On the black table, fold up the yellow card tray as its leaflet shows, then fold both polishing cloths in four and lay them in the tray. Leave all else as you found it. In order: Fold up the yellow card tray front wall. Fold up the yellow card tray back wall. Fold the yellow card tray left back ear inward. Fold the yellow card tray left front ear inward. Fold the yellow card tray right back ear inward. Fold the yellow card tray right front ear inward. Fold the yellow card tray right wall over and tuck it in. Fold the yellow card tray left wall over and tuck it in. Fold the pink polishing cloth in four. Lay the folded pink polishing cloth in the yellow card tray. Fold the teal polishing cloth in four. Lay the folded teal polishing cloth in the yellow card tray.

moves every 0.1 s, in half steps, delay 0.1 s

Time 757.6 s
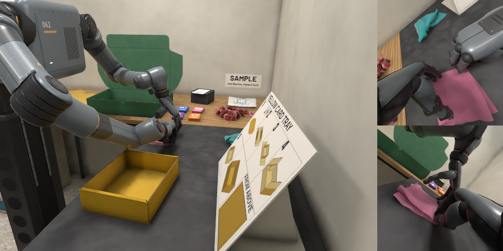C521 R480611489513586548523450583000t516545622i524553625m506549624r487548621e426541381 L476607510463593501407463504083t516503623i528404625m506403625r483404621e409558578

hold
L500502500
hold
hold
hold
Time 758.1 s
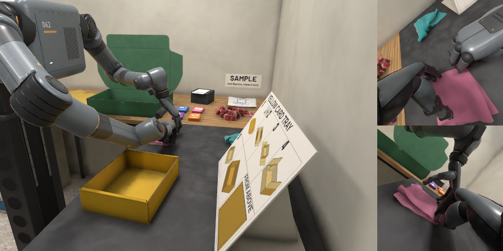C521 R480611489513586548523450583000t516545622i524553625m506549624r487548621e426541381 L476608510463593501407463504083t516503623i528404625m506403625r483404621e409558578

R498474493 L500490500
R497446484 L500478500
R497434475496504500500 L500474500
R492436469493506502500 L498476499
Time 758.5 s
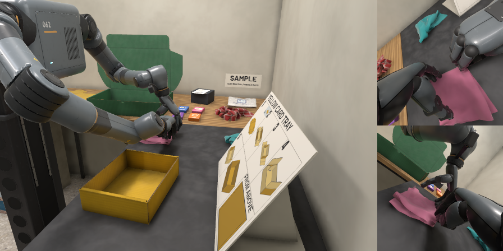C521 R479602486514587547524451584000t516544622i524553625m506549624r487548621e426535375 L476604510463593501407463504083t516503623i528404625m506403625r483404621e410557578

R491438460492508504500 L500482500500502500500
R492438452492508504500m500497498r500502500 L500488500501502498500
R490442447492508504500r500504500 L498492499500502494500
R488446442492508504500 L496494499498502493500
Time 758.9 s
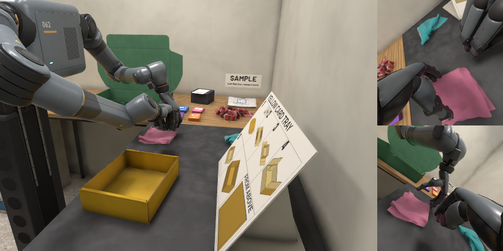C521 R477589476515590541530457585000t516545622i524553625m506550624r487549621e422523365 L476601510465594502406465505083t516503623i528404625m506403625r483404621e410557579

R487454437492508504500t502510496i499491497 L494496500498502493500
R487460437492508504500t501502499i500496499m500499499 L492496499499502491500
R487470437492510505500t500498501i500499500m500501500 L490498498501504492500
R487474437492512505500t500499500i500499499 L489498500501504492500
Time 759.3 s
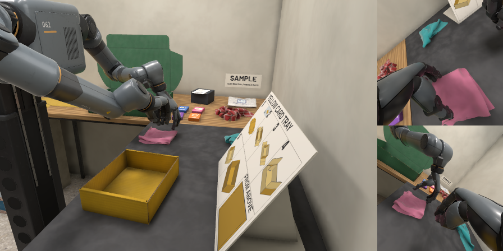C521 R474581462515593534537462585000t517543622i524553625m506551624r487551621e415509357 L474601509470595502405470507083t516503623i528404625m506403625r483404621e407556580

R487478433491514507500 L490496498499502491500e487490512
R486478430491516507500 L490498498499502491500
R484480428492516505500 L487498500499504491500
R483482427492516505500m500499500 L487498500499504491500
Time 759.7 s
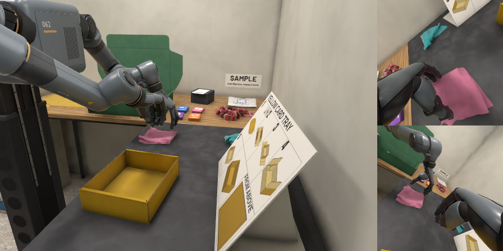C521 R471576447514595527548470582000t517542622i524554625m506551625r487551621e404498352 L472600509477597502403477509083t516503623i528404625m506403625r483404621e404554582

R483482425492514505500 L490498498499502491500
R486484424492516505500 L490500498499502491500
R486488424492516505500 L492500499499502491500
R484490428491514507500i500498500 L491500501498502493500
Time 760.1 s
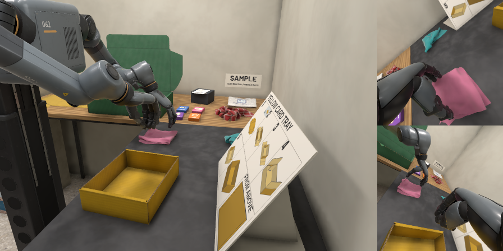C521 R468573431514597520559476577000t517542622i524554625m506550625r487551621e393486351 L470600509484599502402483511083t516503623i528404625m506403625r483404621e400554584

R489492445493510506500 L494500500500502496500
R495494462495508502500 L496502500500502496500
R499498468495508502500i500498499 L498500499500500496500
R497498469495506502500 L498500499
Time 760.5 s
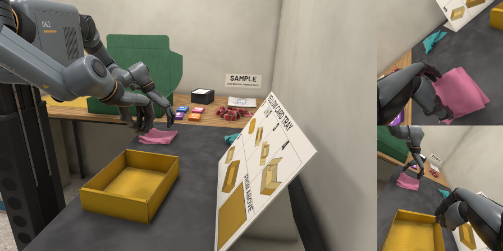C521 R466572422512598516564480574000t516542622i524553625m506550625r487551621e388479352 L469600509487599501402487512083t516503623i528404625m506403625r483404621e398553585

R493498472497506503500e472496500 L496500499499500497500e495500502
R490500460496508505500e454510498 L494502498500502496500
R478500445493510508500 L492502499498502493500
R473492434493512508500 L494498500499502491500
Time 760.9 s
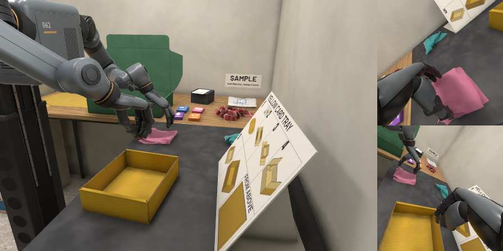C521 R465572412511599511570485570000t516542622i524553625m506550625r487551621e379479352 L469600509490600501401490513083t516503623i528404625m506403625r483404621e396553585

R477496431496512505500 L490502498499502491500
R484498428496512505500e441522503 L491502496499502491500
R488500429496512505500e455506507 L494504498498502493500
R489502432496512505500i500498499 L494504498498502493500
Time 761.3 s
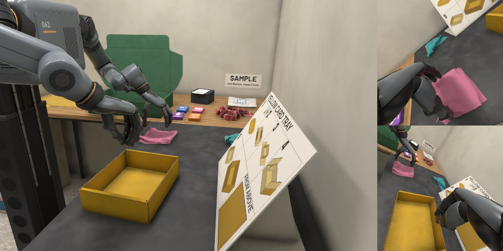C521 R461571397509599508576488564000t516542622i524553625m506550625r487551621e366484352 L467601508497600500401497515083t516503623i528404625m506403625r483404621e392552586

R489500434496512505500t501502500i500497499 L494504500498500493500
R490496434496512505500e474498507 L492504499499500491500
R488500436498512506500 L493504497501502492500
R487502437498512506500t500501499i500498499 L493504495500502494500
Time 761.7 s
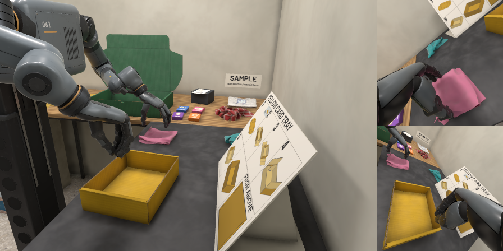C521 R458571383505600505582493557000t517542623i524553625m506550625r487551621e359484353 L466601508503600500401503515083t516503623i528404625m506403625r483404621e389552586

R490498441497510503500 L494504498498502495500
R490500443497510503500 L496504500498502493500
R489500445497510503500t500501500 L494504500498502493500
R490500447499510504500i500498500 L494504498498500493500
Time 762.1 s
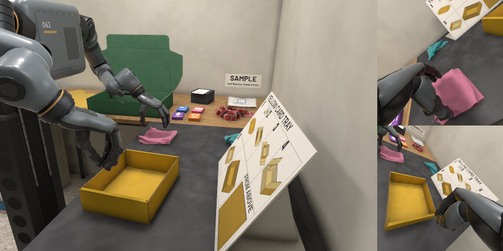C521 R456571371504600503586495551000t517542622i524553624m506550625r487551621e355484354 L465602507507600498402507517083t516503623i528404625m506403625r483404621e386551587

R492500448499510504500 L494504498500500494500
R493500450497508503500 L495504496500502496500
R492500452497508503500t500502500i500497499 L496504499500502496500
R492500454497508503500 L496504499500500496500
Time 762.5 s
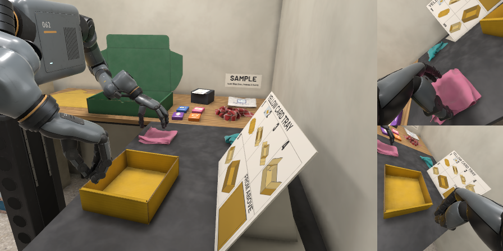C521 R454571360501600501589498545000t517542623i524553625m506550625r487551621e354484355 L464603507511599498402511518083t516503623i528404625m506403625r483404621e383551587

R492500459499508504500 L496504499498500495500
R495500473
R498500489
L500500500
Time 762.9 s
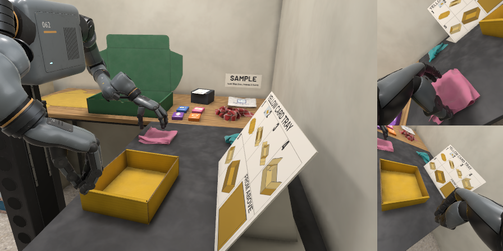C521 R453572354500600501591500542000t517542623i524553625m506550625r487551621e354484355 L463604506514599497403514518083t516503623i528404625m506403625r483404621e382551586

Rt500501499i500498499
Lt500502501i500502500m500503500r500502500
Lt500505500i499507501m500507500r501507501
Lt499510498i499507501m500505501
Lt499514495i499507500m500504501r501507500
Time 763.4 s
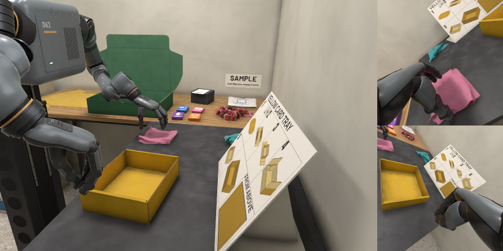C521 R453572354500600501591500542000t517542622i524553625m506550625r487551621e354484355 L463604506513599497403514517082t516507624i528408625m506408625r483408622e382551586

Lt499512495i499507500m500504501r501507500
Rt501502500i500497499 Li499506500m500504501r501507500
Li500504501m500504501r501506500
Lt500499501i500504501m500505501r501506500
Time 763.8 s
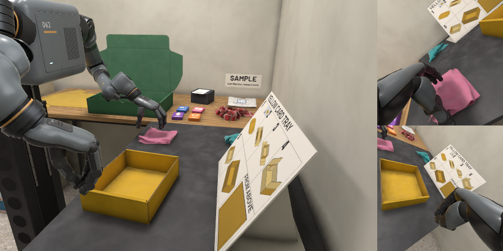C521 R453572354500600501591500542000t517542623i524553625m506550625r487551621e354484355 L463604506513599497403514517088t515519619i527417626m506413626r484417622e382551586

Rt500501499i500498499 Lt500497501i500505500m500505500r500505500
Lt500499501i499506500m500506500r500505500
Lt500501500i499506500m500505500r500505500
Lt500501500i500505500m500505500r500505500
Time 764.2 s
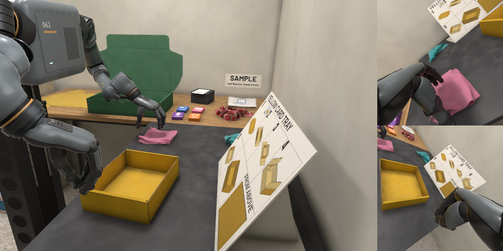C521 R453572354500600501591500542000t517542622i524553624m506550625r487551621e354484355 L463604506513599497403514517081t515518620i526423626m506419627r485423622e382551586

Ri500498500 Lt500502499i500505500m500505500r500505500
Li500505500m500505500r500505500
Rt500502500i500497499 L497504501i500505500m500505500r500505500
L496508500i499506499m500505499r500505500
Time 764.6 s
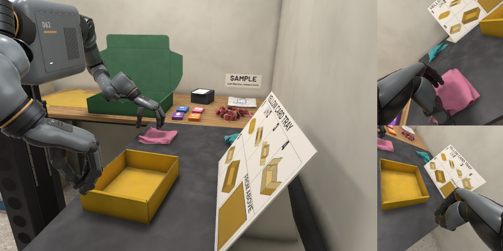C521 R453572354500600501591500542000t517541622i524553625m506550625r487551621e354484355 L463604506513599497403514517077t515520619i526428626m506425627r485429622e382551586

L493512502502500501500t500499500i499506499m500505499r500505500
L491514501501500503500i500506499m500505499r500505499
L491516501t500499501i500505500m500505500r500505499
L491516501499500502500t500498501i500504499m500505499r500504499
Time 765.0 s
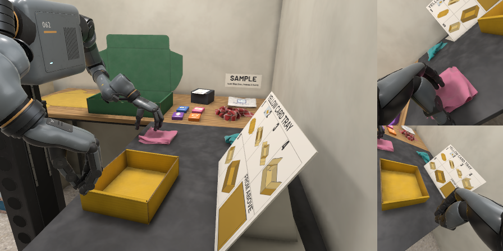C521 R453572354500600501591500542000t517542623i524553625m506550625r487551621e354484355 L462606507512599498402513518069t515519619i525437625m506432626r486436622e380551586

L491514501501500503500t500499501m500505500
Ri500498499 L493514502t500501499m500505499
L496510500t500502499m500504499
L496508500499500502500
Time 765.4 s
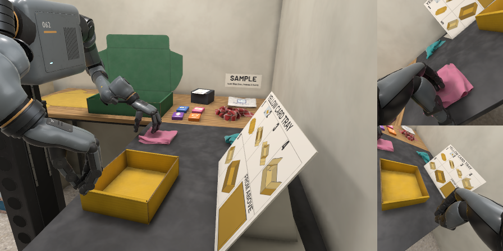C521 R453572354500600501591500542000t517542623i524553624m506550625r487551621e354484355 L460610507511599498402511518064t515520619i525440624m506438625r486439621e379552586

Lt500501500
hold
L500500500
hold
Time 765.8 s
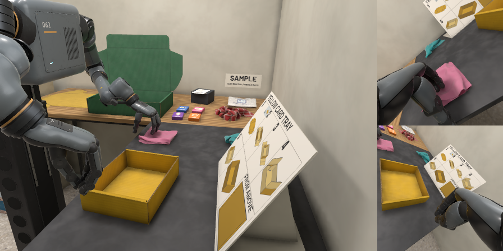C521 R453572354500600501591500542000t517542623i524553624m506550625r487551621e354484355 L460610507510599498402511518065t515521619i525440624m506440624r486439621e379552586

hold
L500504500
L500508500
L500510500
L500510500
L500506500
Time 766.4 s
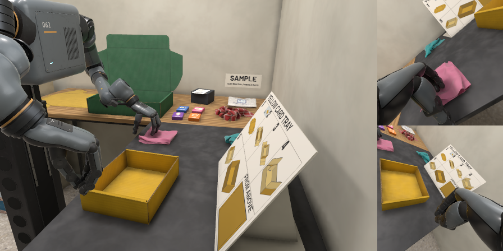C521 R453572354500600501591500542000t517542623i524553624m506550625r487551621e354484355 L460612507510599498402511518065t515521618i525440624m506440624r486439621e379552585

L500504500
hold
L500502500
Le507496505
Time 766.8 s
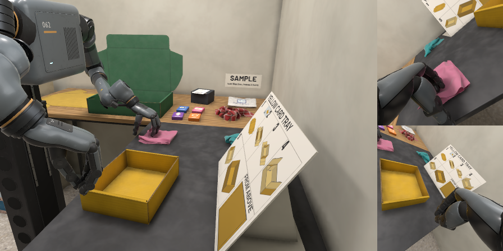C521 R453572354500600501591500542000t517542623i524553624m506550625r487551621e354484355 L460613507511599498402511518065t515521618i525440624m506440624r486439621e379552585

hold
hold
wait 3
L500502500
L500504500
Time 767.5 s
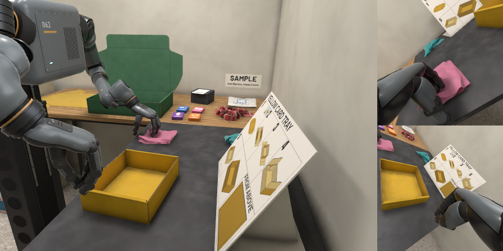C521 R453572354500600501591500542000t517542623i524553624m506550625r487551621e354484355 L460613507511599498402511518065t515521618i525440624m506440624r486439621e380552585

hold
hold
L496502500501500498500
L493502502499500497500
